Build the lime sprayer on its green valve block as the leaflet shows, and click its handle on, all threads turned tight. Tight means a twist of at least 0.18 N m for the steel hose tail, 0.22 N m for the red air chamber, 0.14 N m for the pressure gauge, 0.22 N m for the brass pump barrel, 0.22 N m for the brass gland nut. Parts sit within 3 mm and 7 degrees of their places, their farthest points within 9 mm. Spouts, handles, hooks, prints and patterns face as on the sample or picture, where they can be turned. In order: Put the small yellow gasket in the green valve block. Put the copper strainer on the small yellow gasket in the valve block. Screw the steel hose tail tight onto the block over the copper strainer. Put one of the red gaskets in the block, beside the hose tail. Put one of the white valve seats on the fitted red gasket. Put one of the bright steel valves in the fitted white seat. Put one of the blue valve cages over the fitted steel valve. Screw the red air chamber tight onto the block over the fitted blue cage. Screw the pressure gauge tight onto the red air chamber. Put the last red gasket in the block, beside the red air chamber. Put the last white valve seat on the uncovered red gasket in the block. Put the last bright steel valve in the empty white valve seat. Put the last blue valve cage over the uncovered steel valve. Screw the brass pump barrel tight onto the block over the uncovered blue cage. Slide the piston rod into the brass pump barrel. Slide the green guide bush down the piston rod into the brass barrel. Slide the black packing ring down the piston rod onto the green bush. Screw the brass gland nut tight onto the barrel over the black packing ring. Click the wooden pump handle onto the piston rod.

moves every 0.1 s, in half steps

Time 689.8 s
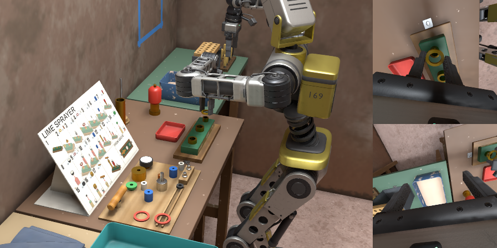C528 R559685766500600500469500405110e627641787 L533730715500600500567500426037e513669646

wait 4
L499500497
hold
hold
hold
L498512499
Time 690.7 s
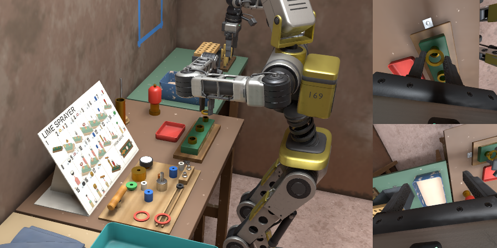C528 R559685766500600500469500405110e627641787 L533730714500600500567500426037e512669645

L498524499
L500530500
L502528501
L500528500
L500528500
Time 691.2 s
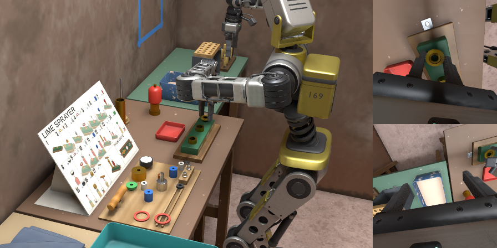C528 R559685766500600500469500405110e627641787 L533737714500600500567500426037e513673645

L500518500
hold
hold
L500502500500500500510
L500502500500500500509
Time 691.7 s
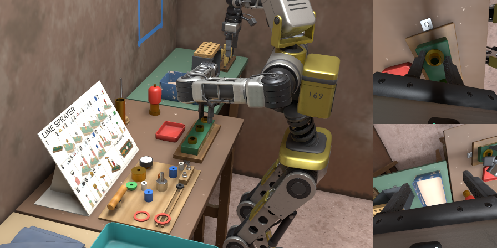C528 R559685766500600500469500405110e627641787 L533740714500600500567500426047e513674645

hold
hold
L500488500
L500468500
L497456493500496500482e490470494
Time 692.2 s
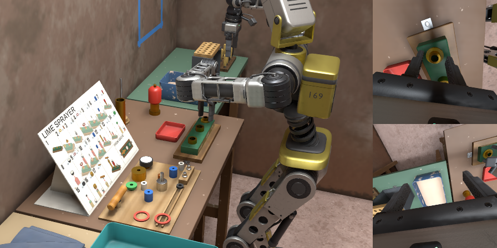C528 R559685766500600500469500405110e627641787 L533736714500600500567500426032e513673645

L489458479500492500500
L478470456500488500500
L468486428500486500500
L460500406500482500500
L455504399500480500500
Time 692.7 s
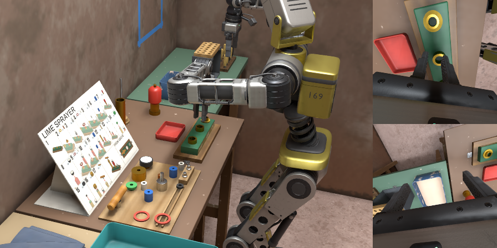C528 R559685766500600500469500405110e627641787 L526731700500600500575501434028e506669631

L456504397498480499500e480492393
L455502396498480499500
L456502394500480500500
L456504394500480500500
L455506396498480499500
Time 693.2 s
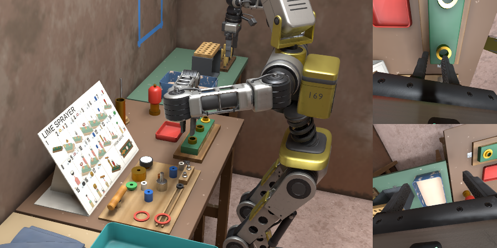C528 R559685766500600500469500405110e627641787 L513732669500600501587500451028e504668601

L453506395497480501500e524492395
L453508395497480501500e531488399
L455508396500480500500e538486401
L455510396500480500500
L455510396500480500500
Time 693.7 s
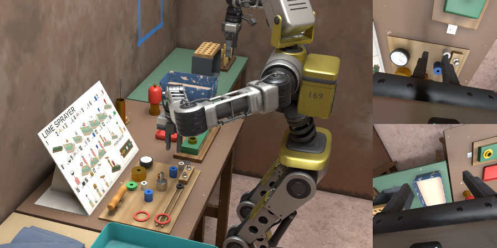C528 R559685766500600500469500405110e627641787 L502733644500600501594500466028e513666574

L456510397498480499500
L457508400498480499500
L463508416500484500500
L473506438499488502500
L483504463
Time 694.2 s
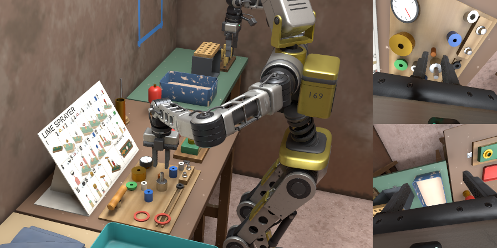C528 R559685766500600500469500405110e627641787 L491736620500600500598500482028e525665559

hold
L498500496500498500500
hold
hold
L501522503
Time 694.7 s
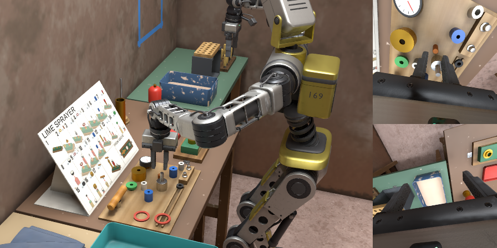C528 R559685766500600500469500405110e627641787 L490736619500600500598500483028e525665558

L502542504
L503548502
L500538500e493504507
L500522500e494498506
Le499502502
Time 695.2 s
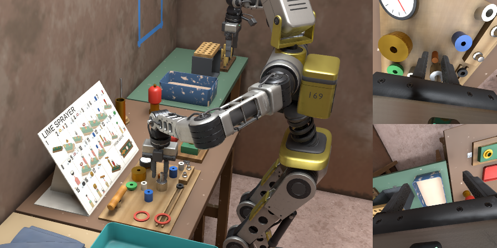C528 R559685766500600500469500405110e627641787 L491745619500600500598500483028e524667560

hold
L501500498500500500481
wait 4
L500500500500500500495
hold
hold
L499494502
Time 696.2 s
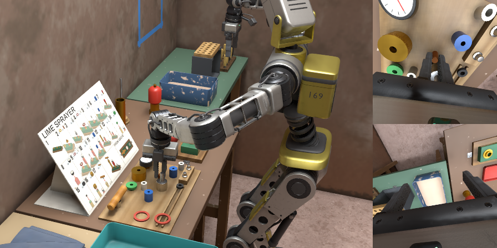C528 R559685766500600500469500405110e627641787 L491745619500600500598500483013e524667559

L501484503500502500500
L506462513500506500500
L514444530500512500500
L524444560500516500500
L537456584498518499500e459492547
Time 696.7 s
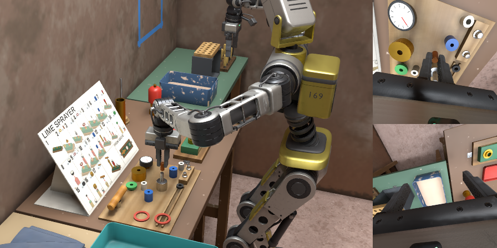C528 R559685766500600500469500405110e627641787 L494735626500600500597500475013e522665561

L543472598498520499500e450494561
L545484604500520500500e448500576
L545488604501520498500e451504582
L545488604501520498500e455504590
L545488604502518501500e461504596
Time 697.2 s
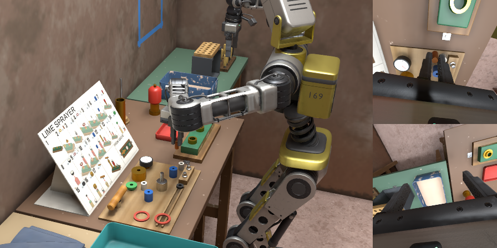C528 R559685766500600500469500405110e627641787 L506730653500600499591499458013e509665582

L544488606502518501500e467502602
L544490606500520500500
L545490604500520500500
L545492604501520498500
L545494604503520499500
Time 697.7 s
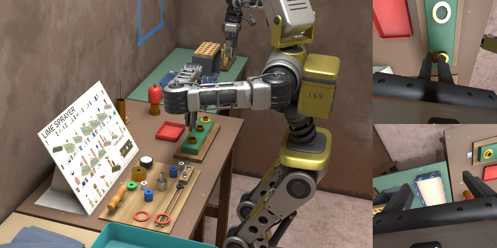C528 R559685766500600500469500405110e627641787 L518727681500600499582499442013e503666610

L545496604502520501500e509500610
L545496604502520501500e518496611
L544498603500518500500e526496606
L542498595500516500500
L531498574502514501500
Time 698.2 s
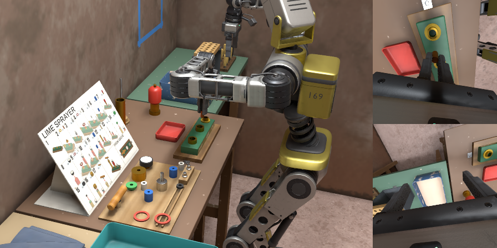C528 R559685766500600500469500405110e627641787 L530727708500600499571499429013e509666639

L522498552503510499500
L510500525
hold
hold
hold
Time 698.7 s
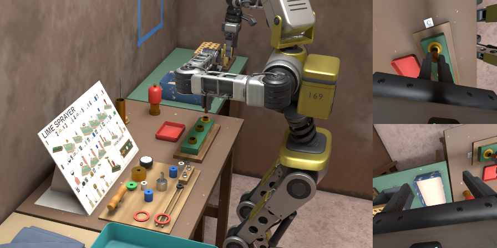C528 R559685766500600500469500405110e627641787 L533726714500600500568500426013e512667645

L498510499
L499522497
L499530497
L498530499
L500530500
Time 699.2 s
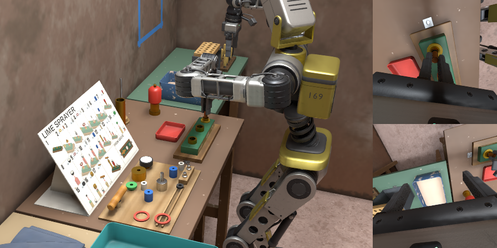C528 R559685766500600500469500405110e627641787 L533732714500600500568500426013e512670645

L500528500
L500518500
hold
hold
L500500500500502500510
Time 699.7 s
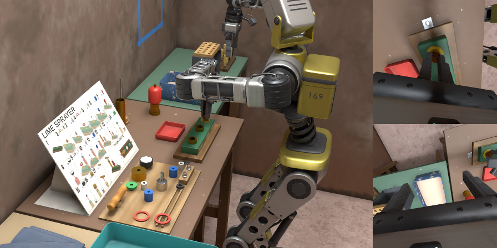C528 R559685766500600500469500405110e627641787 L533735714500600500567500426013e513672645

L500500500500502500509
L500500500500500500500
hold
L500490500
L500474500
L497462493500500500528
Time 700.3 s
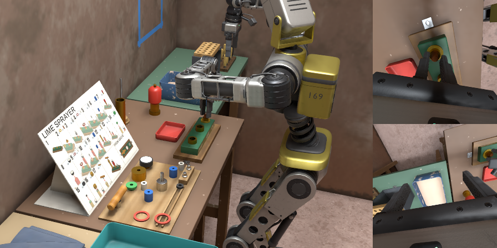C528 R559685766500600500469500405110e627641787 L533734714500600500567500426022e512670645

L493460481
L483470456e477474457
L474486429e470482431
L466500408
L462502398
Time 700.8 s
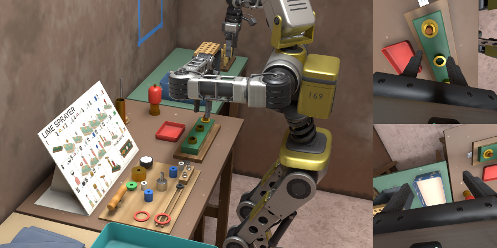C528 R559685766500600500469500405110e627641787 L527727700500600500567500426050e506666631

L462502396
L462502396
L462502396e497488392
L462502396
L462502396
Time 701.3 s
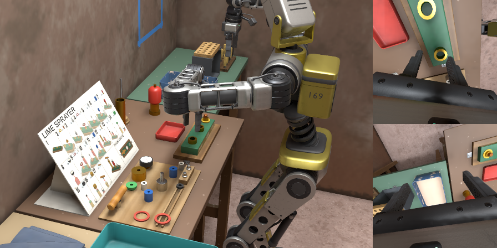C528 R559685766500600500469500405110e627641787 L517727673500600501567500426050e504665602

L462504396
L462504396
L462502396
L462502396
L461502397e552488414
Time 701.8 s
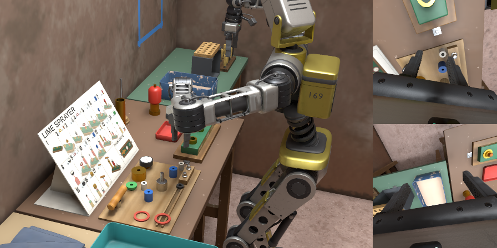C528 R559685766500600500469500405110e627641787 L506728645500600500567500426050e513664573

L461502397e557484418
L461502397
L462502398
L463502401
L468502416
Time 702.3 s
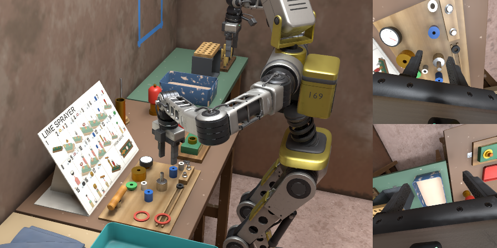C528 R559685766500600500469500405110e627641787 L496729618500600500567500426050e529661554

L477500438
L487500464
L495500485
hold
L500500500
hold
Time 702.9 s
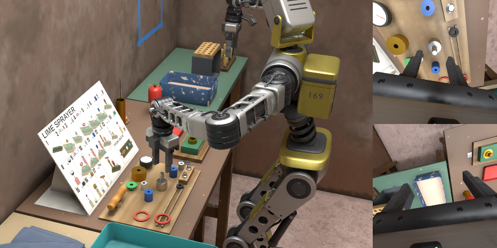C528 R559685766500600500469500405110e627641787 L493729609500600500567500426050e534661551

L500512500
L499532502
L499554502
L499568502
L500566500
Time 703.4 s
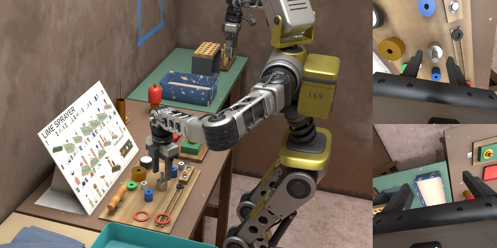C528 R559685766500600500469500405110e627641787 L493739609500600500567500426050e532664552

L500554500
L500534500e491500506
L502514501e495498504
hold
L501500498
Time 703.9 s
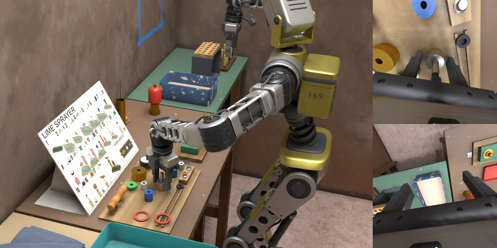C528 R559685766500600500469500405110e627641787 L493747609500600500567500426050e530665553

L498500499500500500474
hold
hold
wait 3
L500494500
L501484503
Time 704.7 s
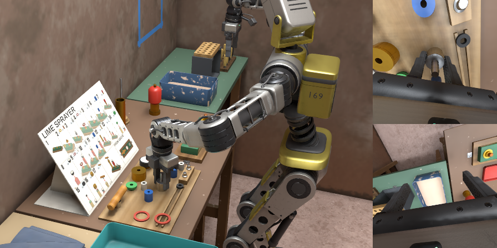C528 R559685766500600500469500405110e627641787 L493747609500600500567500426035e530665553

L505464515
L511450531
L522446559
L530454583
L535468598e447496550
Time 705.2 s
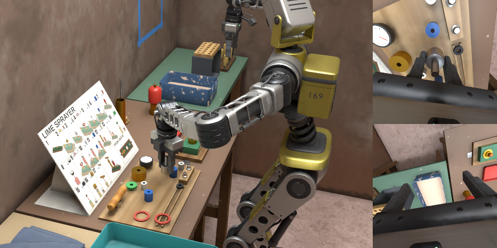C528 R559685766500600500469500405110e627641787 L497735620500600500567500426035e526664557

L539482603
L539488603
L538488604
L538488604
L540488605e452502599
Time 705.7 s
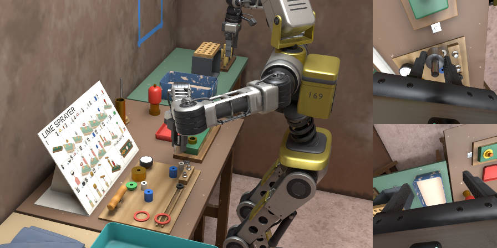C528 R559685766500600500469500405110e627641787 L507731648500600500567500426035e511665577

L538488604
L538488604
L538488604
L538488604
L538488604e492496611
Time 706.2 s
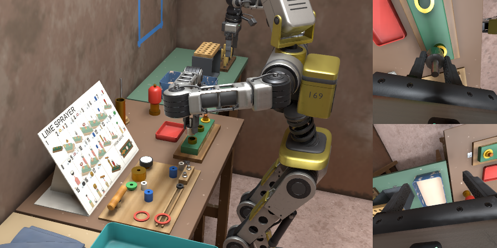C528 R559685766500600500469500405110e627641787 L517729673500600500567500426035e504667605

L539488603
L538486604
L539488603
L538488602
L536490593
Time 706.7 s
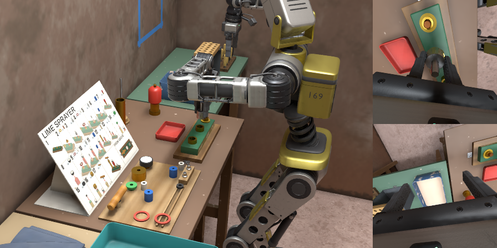C528 R559685766500600500469500405110e627641787 L528726703500600499567499426035e507666634

L528492572
L517494548
L506496525
L502498508
hold
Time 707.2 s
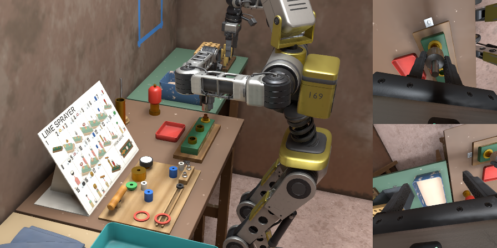C528 R559685766500600500469500405110e627641787 L533724715500600500567500426035e512666645

hold
L498510499e501496503
L498522499
L498532499
L500538500
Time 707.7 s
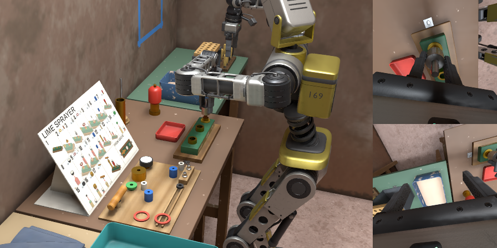C528 R559685766500600500469500405110e627641787 L533728714500600500567500426035e512667645

L500536500
L501526498
L501514498
L500504500
hold
hold
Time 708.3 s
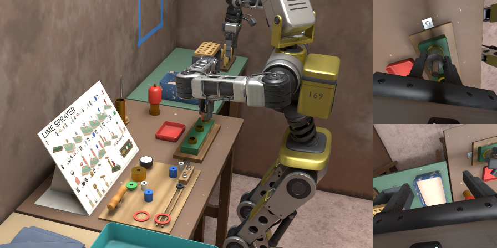C528 R559685766500600500469500405110e627641787 L533734714500600500567500426035e513671645

L500502500500544500500
L500502500500588500500
L500502500500608500500e499490502
L500502500500610500500
L500502500500610500500
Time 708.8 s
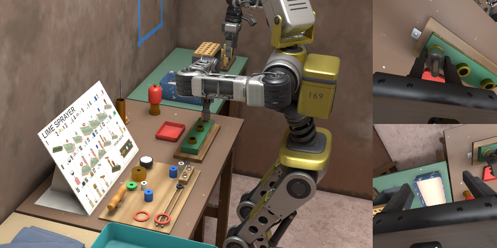C528 R559685766500600500469500405110e627641787 L533734714500600500503500400035e513669646

L500502500500610500500e501494503
L500502500500610500500
L500502500500610500500
L501502498500610500500e499490502
L501502498500610500500
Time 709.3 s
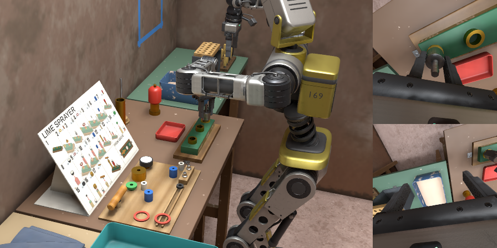C528 R559685766500600500469500405110e627641787 L533734714500600500418500443035e512667646

L501502498500610500500
L499502497500610500500
L499502497500610500500e498490499
L498502499500610500500
L498502499500610500500
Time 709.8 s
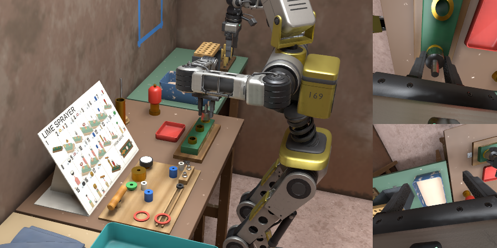C528 R559685766500600500469500405110e627641787 L533734714500600500412500548035e512666646

L498502499500608500500
L498502499500608500500e500496500
L498502499500610500500
L498502499500610500500
L498502499500610500500e501496503
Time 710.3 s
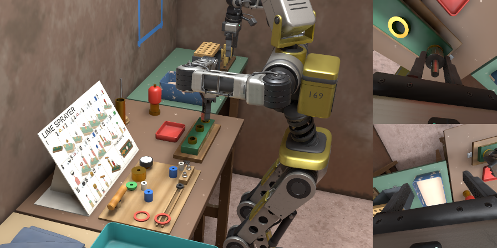C528 R559685766500600500469500405110e627641787 L533734714500600500492500600035e512665646

L498502499500610500500
L498502499500610500500
L498502499500608500500
L498502499500608500500e501496503
L498502499500610500500
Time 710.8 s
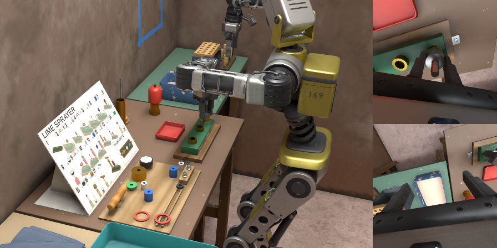C528 R559685766500600500469500405110e627640787 L533734714500600500579500561035e512664647

L497502501500610500500
L499502502500610500500e501496503
L499502502500602500500
L500502500500566500500
hold
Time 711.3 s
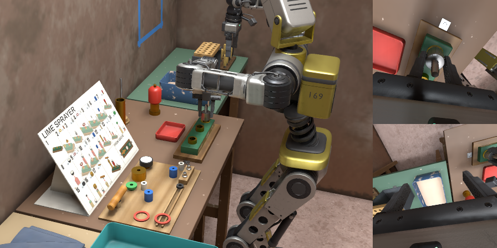C528 R559685766500600500469500405110e627641787 L533735714500600500599500487035e512664647

hold
hold
L500502500500500500510
L500502500500500500508
hold
hold
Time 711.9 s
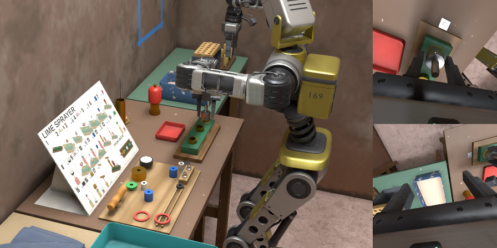C528 R559685766500600500469500405110e627641787 L533735714500600500599500486043e512664647

L500500500500476500500
L500500500500432500500
L499500502500398500500e500496500
L499500502500386500500
L500500500500386500500
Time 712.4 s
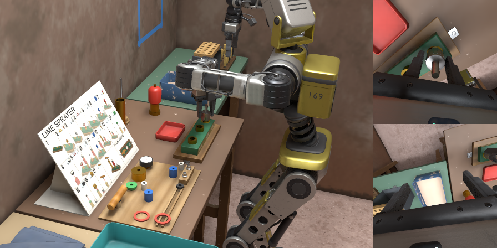C528 R559685766500600500469500405110e627641787 L532735714500600500588500548043e512664647

L501500498500386500500
L500500500500386500500
L500500500500386500500e500500500
L500500500500386500500
L500500500500386500500
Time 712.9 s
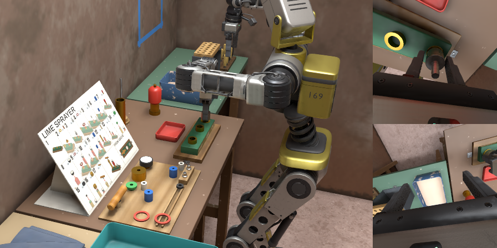C528 R559685766500600500469500405110e627641787 L533735714500600500504500600043e512665646

L500500500500384500500e500502500
L500500500500384500500
L502500501500386500500
L500500500500386500500e500502500
L500500500500386500500
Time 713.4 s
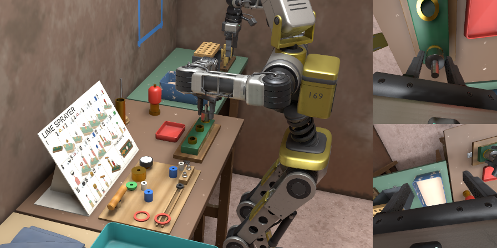C528 R559685766500600500469500405110e627641787 L533735714500600500415500553043e512666646

L500500500500386500500
L500500500500386500500
L500500500500386500500e502504501
L500500500500386500500
L500500500501386498500e501502503
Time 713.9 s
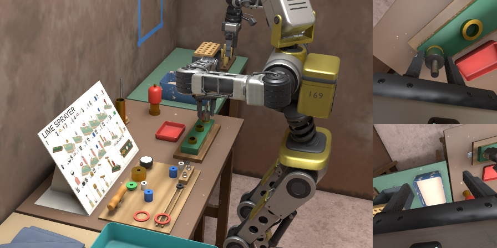C528 R558684766500600500469500405110e627640787 L533735714499600500407499463043e513667646

L500502500501386498500
L500500500500386500500
L500500500500410500500
L500500500500454500500
hold
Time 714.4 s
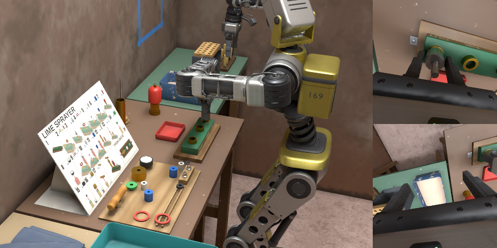C528 R559685766500600500469500405110e627641787 L533735714500600500474500404043e513669646

hold
L500500500500500500480
hold
hold
hold
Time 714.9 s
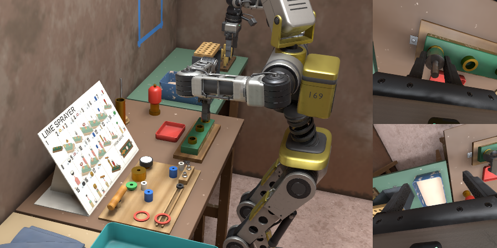C528 R559685766500600500469500405110e627641787 L533735714500600500474500403035e513669646

L500500500500526500500
L500500500500570500500e498490499
L500500500500602500500
L500500500500614500500
L500500500500616500500e501494503
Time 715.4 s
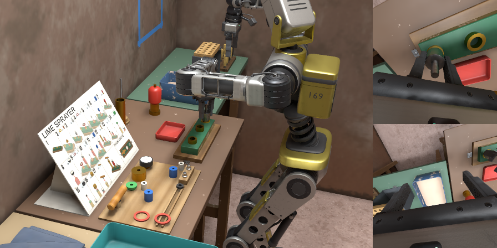C528 R559685766500600500469500405110e627641787 L533735714500600500422500438035e513668646

L500500500500614500500
L498500499500614500500
L498500499500614500500e498490499
L498500499500616500500
L498500499500616500500
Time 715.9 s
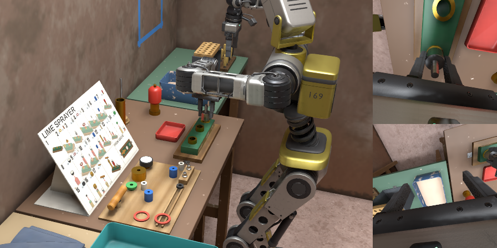C528 R559685766500600500469500405110e627641787 L533735714500600500411500546035e512666646

L498500499500614500500
L498500499500614500500e501494503
L498500499500614500500
L498500499500614500500
L498500499500616500500e501496503
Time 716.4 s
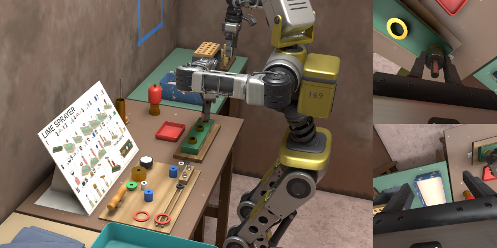C528 R559685766500600500469500405110e627641787 L533735714500600500485500599035e512666647

L498500499500616500500
L498500499500614500500
L498500499500614500500e498492499
L498500499500614500500
L498500499500616500500
